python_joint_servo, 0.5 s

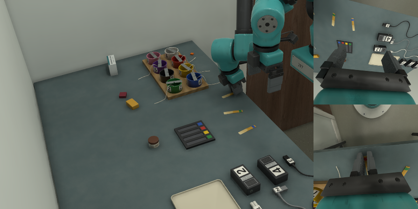R joints -18 46 120 -23 38 39, 486 -100 818, -27 -2 -96, -6 100 0, 11. L joints -18 24 110 -24 55 33, 554 182 1048, 0 0 -100, 0 100 0, 94. Camera 1116 1032 1712, -22 -78 -59, -94 34 -10
right.servo_j([-0.321, 0.805, 2.092, -0.409, 0.668, 0.682])
right.gripper.move(0.011)
left.servo_j([-0.311, 0.413, 1.926, -0.411, 0.955, 0.577])
left.gripper.move(0.094)

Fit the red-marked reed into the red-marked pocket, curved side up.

right.servo_j([-0.363, 0.810, 1.917, -0.315, 0.828, 0.620])
right.gripper.move(0.008)
